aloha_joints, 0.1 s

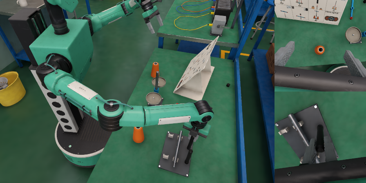R joints 91 34 -98 50 -85 84 -48, 776 -372 111, 0 -1 -100, 91 -42 0, 17. L joints 90 56 -57 117 -94 95 34, 562 247 372, 47 -21 -86, -42 -91 -1, 108. Torso joints 515. Base. Camera 580 -873 921, -10 70 -71, 99 12 -2
[1.567, 0.980, -0.986, 2.042, -1.633, 1.649, 0.594, 0.98, 1.583, 0.589, -1.713, 0.880, -1.482, 1.474, -0.846, 0.15, 0.515, 0.000, 0.000, 0.000]

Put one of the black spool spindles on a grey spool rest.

[1.567, 0.981, -0.986, 2.042, -1.632, 1.649, 0.594, 0.98, 1.602, 0.591, -1.708, 0.892, -1.480, 1.494, -0.837, 0.00, 0.515, 0.000, 0.000, 0.000]
